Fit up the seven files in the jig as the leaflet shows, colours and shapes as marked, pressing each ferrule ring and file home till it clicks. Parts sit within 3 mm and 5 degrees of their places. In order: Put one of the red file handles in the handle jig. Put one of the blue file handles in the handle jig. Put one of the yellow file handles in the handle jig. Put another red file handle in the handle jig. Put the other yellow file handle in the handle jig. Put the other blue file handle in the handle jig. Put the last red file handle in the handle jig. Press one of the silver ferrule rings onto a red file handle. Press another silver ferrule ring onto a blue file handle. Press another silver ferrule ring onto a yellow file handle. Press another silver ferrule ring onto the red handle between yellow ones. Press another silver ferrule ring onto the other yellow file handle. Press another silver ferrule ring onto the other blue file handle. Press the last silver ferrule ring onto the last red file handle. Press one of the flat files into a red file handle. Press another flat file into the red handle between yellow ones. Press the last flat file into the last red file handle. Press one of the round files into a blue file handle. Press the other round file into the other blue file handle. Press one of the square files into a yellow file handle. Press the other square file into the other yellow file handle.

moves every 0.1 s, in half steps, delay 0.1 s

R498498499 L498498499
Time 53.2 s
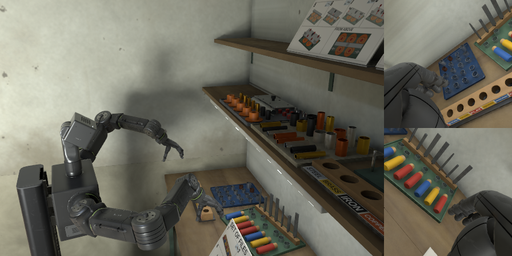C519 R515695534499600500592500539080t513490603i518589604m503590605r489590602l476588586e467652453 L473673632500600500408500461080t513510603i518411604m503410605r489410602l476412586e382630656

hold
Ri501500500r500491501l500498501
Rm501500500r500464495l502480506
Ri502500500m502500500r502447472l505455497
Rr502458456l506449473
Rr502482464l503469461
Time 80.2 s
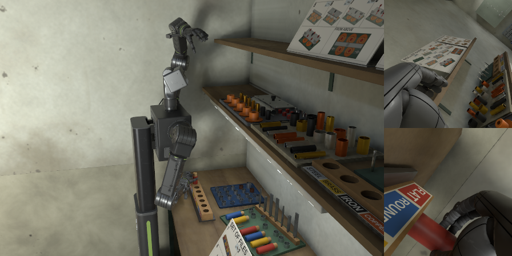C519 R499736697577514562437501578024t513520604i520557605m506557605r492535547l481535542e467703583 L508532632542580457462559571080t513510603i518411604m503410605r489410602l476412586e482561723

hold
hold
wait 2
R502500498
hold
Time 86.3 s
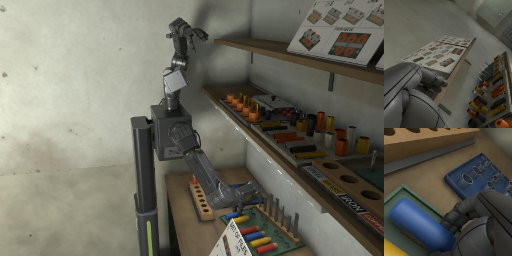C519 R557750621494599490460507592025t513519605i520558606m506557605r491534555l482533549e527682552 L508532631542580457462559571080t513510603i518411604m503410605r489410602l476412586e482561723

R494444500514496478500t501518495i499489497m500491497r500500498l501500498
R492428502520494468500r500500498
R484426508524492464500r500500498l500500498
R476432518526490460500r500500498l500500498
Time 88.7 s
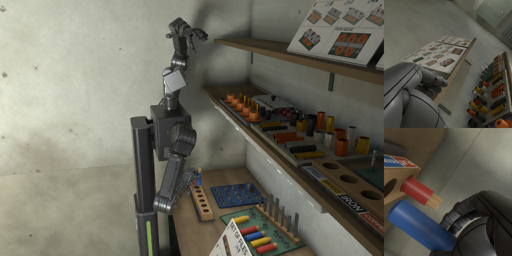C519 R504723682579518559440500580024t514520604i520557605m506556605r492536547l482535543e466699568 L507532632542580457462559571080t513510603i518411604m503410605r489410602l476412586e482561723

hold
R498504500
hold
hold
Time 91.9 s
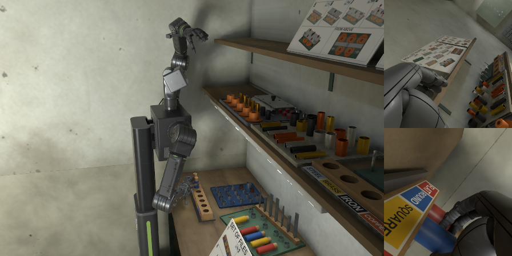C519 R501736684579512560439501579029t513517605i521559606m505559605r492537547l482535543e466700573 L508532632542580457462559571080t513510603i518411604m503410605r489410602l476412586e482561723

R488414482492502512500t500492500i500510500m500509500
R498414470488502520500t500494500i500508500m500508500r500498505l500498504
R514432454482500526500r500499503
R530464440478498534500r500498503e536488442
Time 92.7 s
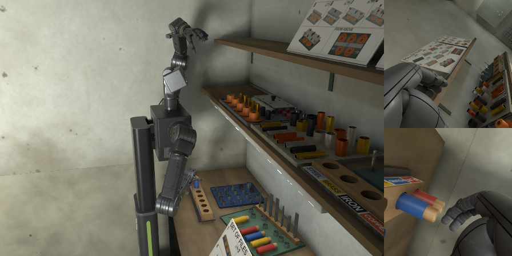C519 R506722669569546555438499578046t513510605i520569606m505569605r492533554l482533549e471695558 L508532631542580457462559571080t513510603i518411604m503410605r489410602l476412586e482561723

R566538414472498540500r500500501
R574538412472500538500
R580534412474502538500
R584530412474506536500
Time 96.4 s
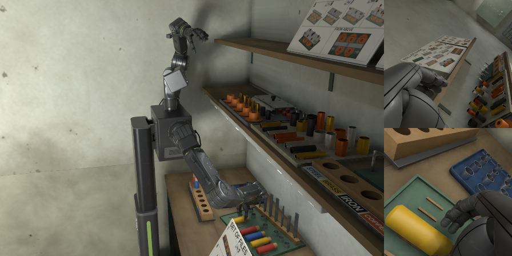C519 R562746610494599487461510591037t513514605i520564606m505564605r492534555l482533550e527677546 L508532631542580457462559571080t513510603i518411604m503410605r489410602l476412586e482561723

Rt500504500i500494500m500495500
Rt500504500i500494500m500495500
Rt500505500i500499500m500495500
Rt500503499i500497499m500498499
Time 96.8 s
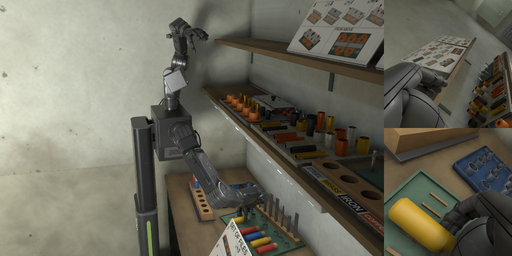C519 R562750610494599487461510592027t513518605i520558606m505558606r492534555l482533550e527679547 L508532631542580457462559571080t513510603i518411604m503410605r489410602l476412586e482561723

Rt500510498i499493498m500496498r500500498l500500499
R494490502504498496500t501516495i499490497m500493496l501500498
R490474506508496488500t501518495i499489497m500492497r500500497
R482460516514494478500m500492497l501500498
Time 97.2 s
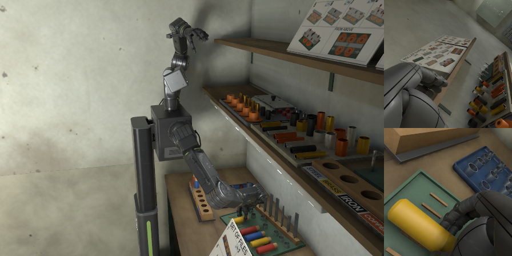C519 R562749610495599488461510591025t513520604i520557605m505557605r492534554l482533549e527679547 L508532631542580457462559571080t513510603i518411604m503410605r489410602l476412586e482561723

R472454528518492470500t502518495r500500498l500500498
R460454540522490464500r500500498l500500498
R452456550524488462500r500500498l500500498
R450458554526486460500
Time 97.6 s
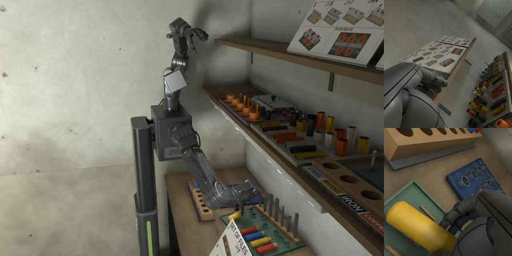C519 R558742615513599498458508590024t512520604i520557605m506557605r492533551l482533546e523675541 L508532631542580457462559571080t513510603i518411604m503410605r489410602l476412586e482561723

R448458556526486460500r500500498l500500498
R448460556526486458500
R446460556526486458500
R444462558526486460500t503518495r499501499l500501499
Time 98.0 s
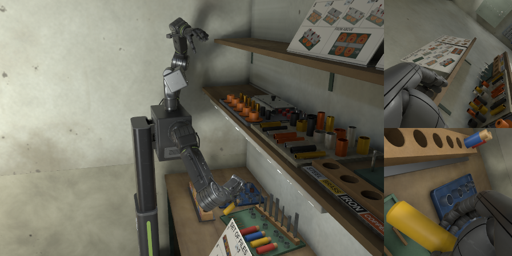C519 R550735624535593513452506588024t513520604i520557605m506557605r492533549l482533544e517673536 L508532631542580457462559571080t513510603i518411604m503410605r489410602l476412586e482561723

R442462560526488460500
R438464564526488460500
R436466566526490460500
R430468568528490460500r500501499l500501499
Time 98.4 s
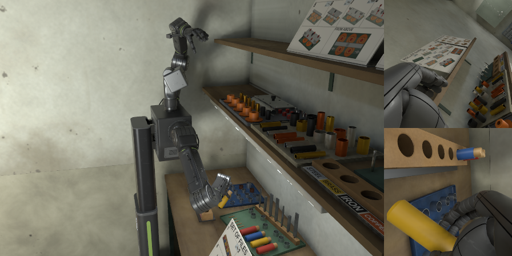C519 R542729635554579529447505585024t513520604i520557605m506557605r491534548l482534544e510676535 L508532631542580457462559571080t513510603i518411604m503410605r489410602l476412586e482561723

R426470572528492460500
R420472576530492460500
R412476580530494460500
R406480584530496460500
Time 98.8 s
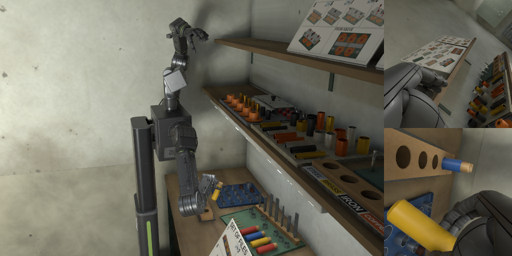C519 R530724647568559543444503583024t514520604i520557605m506557605r491535547l482535543e497684539 L508532631542580457462559571080t513510603i518411604m503410605r489410602l476412586e482561723

R400484588532498460500
R398492590532498462500
R400500588532496462500
R416516574528496464500
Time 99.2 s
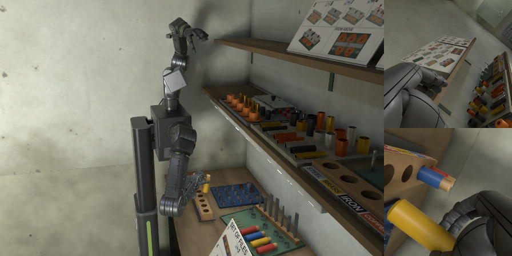C519 R515721662578534553444501583024t514520604i520557605m506557605r491535547l482535543e476691549 L508532631542580457462559571080t513510603i518411604m503410605r489410602l476412586e482561723

R436530556526496468500
R460534536518496476500
R478524518
hold
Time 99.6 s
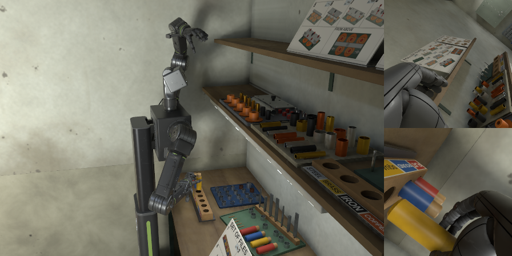C519 R504724672581512557442500582024t514520604i520557605m506557605r491535547l482535543e464694559 L507532632542580457462559571080t513510603i518411604m503410605r489410602l476412586e482561723

hold
hold
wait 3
R500500500502500500500
R500500498
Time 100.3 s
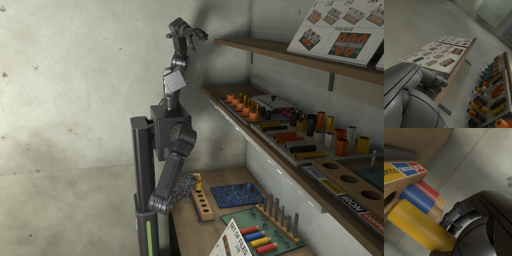C519 R504725672581511558442500581024t514520604i520557605m506557605r491535547l482535543e463694560 L508532631542580457462559571080t513510603i518411604m503410605r489410602l476412586e482561723

hold
hold
R500498500
hold
hold
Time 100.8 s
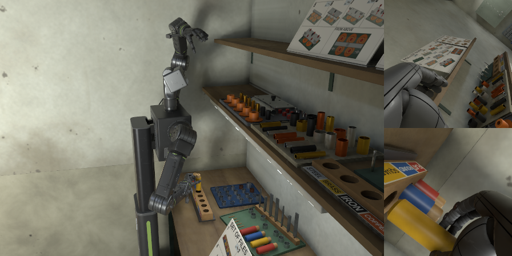C519 R504725672581510558442499581024t514520604i520557605m506557605r491535547l482535543e464694560 L508532631542580457462559571080t513510603i518411604m503410605r489410602l476412586e482561723

R498504500494500500500
R498512500488500500500
R498524502488500500500
R498534502
R498542500
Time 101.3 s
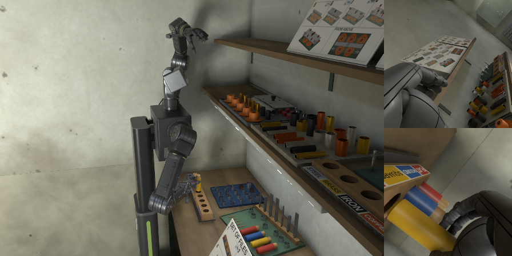C519 R504727672581513558442503581024t514520604i520557605m506557605r491535547l482535543e463694561 L508532631542580457462559571080t513510603i518411604m503410605r489410602l476412586e482561723

R500546500
R500542500
R500532500
R500520500m499493499r500501499
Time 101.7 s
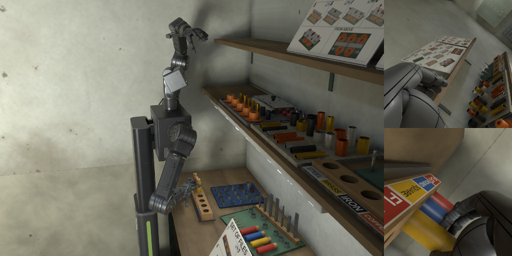C519 R504734672581513557442504581024t514520604i520557605m506557605r491535547l482535543e464696563 L508532631542580457462559571080t513510603i518411604m503410605r489410602l476412586e482561723

hold
hold
hold
hold
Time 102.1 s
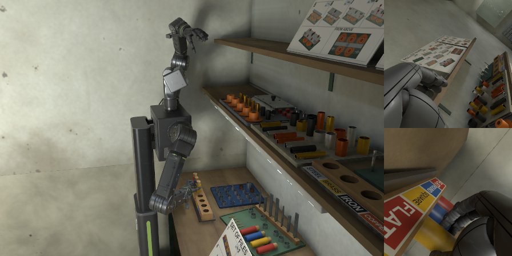C519 R504737672581514557442504581024t514520604i520557605m505557606r492536547l482535543e464696564 L508532631542580457462559571080t513510603i518411604m503410605r489410602l476412586e482561723

R498498498t501510498i499495499m500496499
Rt500501500i500499500m500499500
R496498498t500499500i500501500m500501500
R496494498t500499500i500502500m500502500
R492480496498502504500t500499500i500502500m500503500
R490462492494502508500t500498500i500503500m500503500
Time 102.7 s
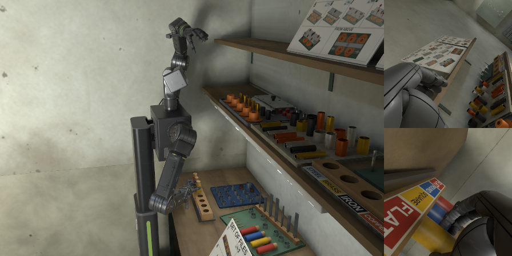C519 R504736672581514557442504581028t514517605i521559606m505559606r492536547l482535543e464696564 L508532631542580457462559571080t513510603i518411604m503410605r489410602l476412586e482561723

R486436488490504514500t500492500i500508500m500509500r500499503l500499503
R492420484488504522500t499493500i500508500m500509499
R510422466484508530500r500499506l500499505e492472460
R534438448484510536500r500500504e512476452
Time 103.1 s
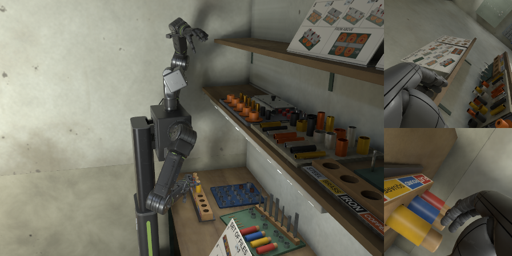C519 R502726670580524555443504582043t513511605i521567606m505568605r492535549l481534545e461693560 L507532631542580457462559571080t513510603i518411604m503410605r489410602l476412586e482561723

R560464426484512542500i499501500r500500502e538476440
R580488412486512542500r500500502l500500501e566478432
R592506404488512542500l501500501e588474426
R596518400490512540500e600466424
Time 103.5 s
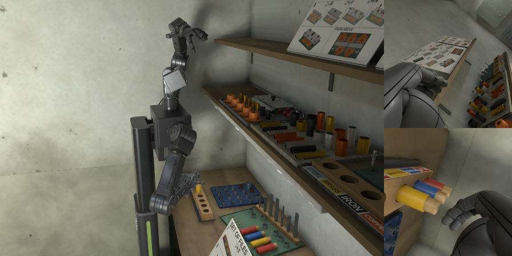C519 R511721657575547547448498585046t513510605i520568606m505569605r492535553l481534548e466689550 L507532632542579457462559571080t513510603i518411604m503410605r489410602l476412586e482561723

R598522400488512540500r500500501e610456424
R598524402486512538500l500500501e616444428
R594520406484510536500e616434436
R590518410484508534500r500499501l500499501e614426446
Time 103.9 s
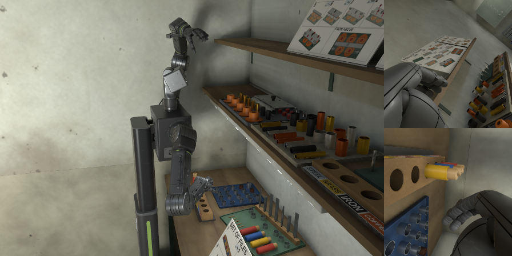C519 R527726640564566538454493589046t513510605i520568606m505569605r492535555l482533549e484682537 L508532631542580457462559571080t513510603i518411604m503410605r489410602l476412586e482561723

R580512420484506530500
R572510426484506528500
R562506434484504524500
R558504440484504522500
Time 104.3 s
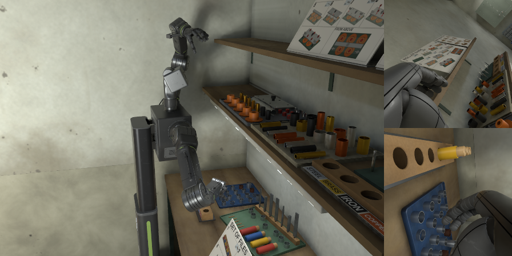C519 R540728627552580530459493591046t513510605i520568606m505569605r492534556l482533550e502670529 L508532631542580457462559571080t513510603i518411604m503410605r489410602l476412586e482561723

R552502444484502520500
R550502446482502520500
R554500442480502522500
R558500438478502524500
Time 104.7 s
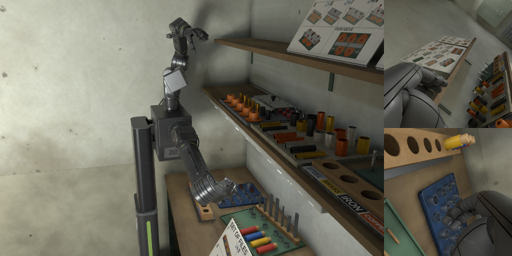C519 R549729617542588521460497592046t513510605i520568606m505569605r492534556l482533550e512660527 L508532631542580457462559571080t513510603i518411604m503410605r489410602l476412586e482561723

R568498428476500528500
R572500422472500532500
R574506420470500536500
R570514424468502538500
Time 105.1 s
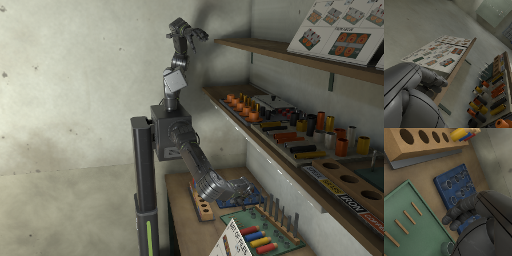C519 R559730606530595510461503592046t513510605i520568606m505569605r492534556l482533550e517657527 L508532631542580457462559571080t513510603i518411604m503410605r489410602l476412586e482561723

R562526434470502538500
R552538444470504536500
R536548458472504534500
R522552472476504528500
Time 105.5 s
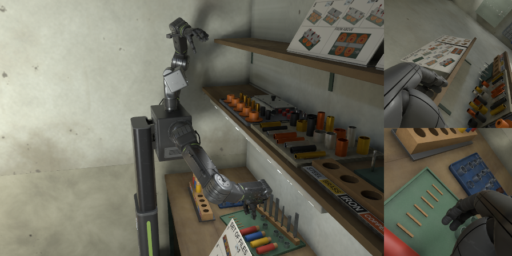C519 R570735592506599492460510591046t513510605i520568606m505569605r492534556l482533550e523663533 L508532631542580457462559571080t513510603i518411604m503410605r489410602l476412586e482561723

R510538486484504520500
hold
R498506498
hold
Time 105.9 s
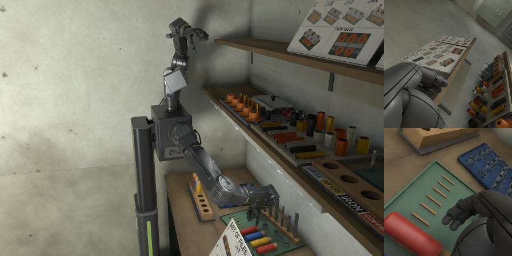C519 R572740589494599484461513591046t513510605i520568606m505569605r492534556l482533550e528668539 L508532631542580457462559571080t513510603i518411604m503410605r489410602l476412586e482561723

R496500500
hold
hold
hold
R496498504
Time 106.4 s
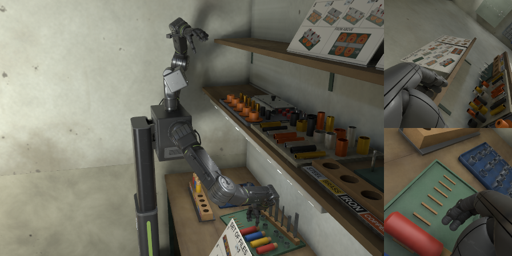C519 R572741589494598483461513591046t513510605i520568606m505569605r492534556l482533550e528668539 L508532631542580457462559571080t513510603i518411604m503410605r489410602l476412586e482561723

hold
hold
hold
hold
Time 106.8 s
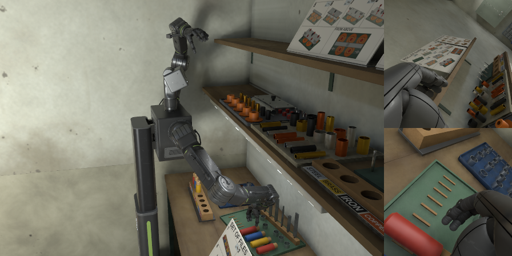C519 R572741589494598483461513591046t513510605i520568606m505569605r492534556l482533550e528668539 L508532631542580457462559571080t513510603i518411604m503410605r489410602l476412586e482561723

R498522498t500505500i500495500m500495500
R496544496500500498500e502512512
R496554494t500505500i500495500m500495500
R496546496t500504500i500494500m500495500
R496528498t500504500i500494500m500495500
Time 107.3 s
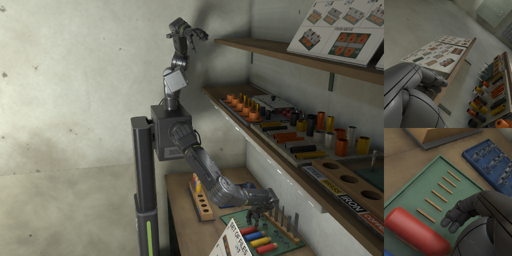C519 R571746588495598483461513591037t513514605i520563606m505564605r492534556l482533550e528670541 L508532631542580457462559571080t513510603i518411604m503410605r489410602l476412586e482561723

Rt500504500i500494500m500495500
Rt500504500i500494500m500495500
Rt499500500i500499500m500495500
Rt500501500i500497499m501500500
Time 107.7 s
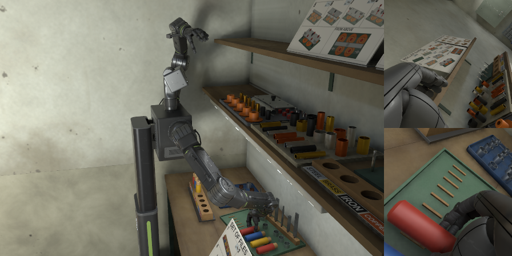C519 R571750588495598483461514591027t513518605i520558606m505558605r492534556l482533550e528672542 L508532631542580457462559571080t513510603i518411604m503410605r489410602l476412586e482561723

Rt501509498i500494498m500498499r500500499l500500499
Rt501516496i499491498m500495498r500500497l501500498
Rt502520495i499490497m499492497
R500498498i498489497r500500497l501500498
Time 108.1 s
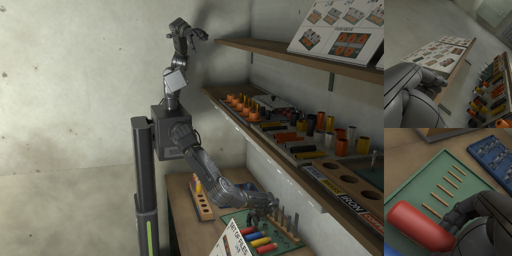C519 R571750588495598483461514591025t513519604i520557606m505558605r492534554l482533549e528672542 L508532631542580457462559571080t513510603i518411604m503410605r489410602l476412586e482561723

Ri498488497m500491497l501500498
Rr500500498
Rr500500498l500500498
hold
